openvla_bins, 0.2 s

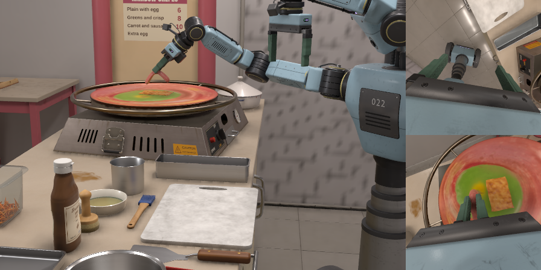R -169 -244 2037, -67 64 37, 26 -26 93, 14. L 229 -203 1480, -1 97 26, -60 -21 77, 110. Camera 570, 1 -97 -26

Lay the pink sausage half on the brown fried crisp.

124 124 161 128 130 129 31 128 128 128 128 128 128 255
